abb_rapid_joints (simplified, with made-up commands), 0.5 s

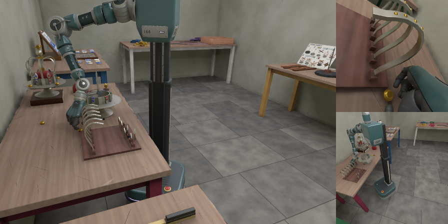R joints 51 70 -121 102 -27 -34 121, 334 -325 749, -3 0 -100, 100 5 -3, 22, tips 17 21 107, 17 73 108, 6 43 74, -10 40 66, -21 39 59. Torso joints 818. Base. Camera 1263 328 1308, -90 -18 -40, -21 98 3
MoveAbsJ [50.6,70.0,-121.4,102.2,-27.2,-33.9,121.1], v10, fine, tool0;
g_MoveTo 22.2;
Set_thumb [16.9,21.1,106.5];
Set_index [16.9,73.2,108.0];
Set_middle [6.2,43.3,74.2];
Set_ring [-9.8,40.3,65.5];
Set_little [-21.2,39.1,59.5];
Set_torso [817.8];
Set_base [0.0,0.0,0.0];

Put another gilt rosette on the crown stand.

MoveAbsJ [49.2,68.1,-120.6,99.6,-28.0,-33.5,122.6], v30, fine, tool0;
g_MoveTo 22.3;
Set_thumb [16.9,20.3,106.5];
Set_index [16.9,73.3,108.0];
Set_middle [6.2,43.3,73.7];
Set_ring [-9.9,40.3,65.4];
Set_little [-21.1,39.1,59.0];
Set_base [-0.1,0.0,0.0];
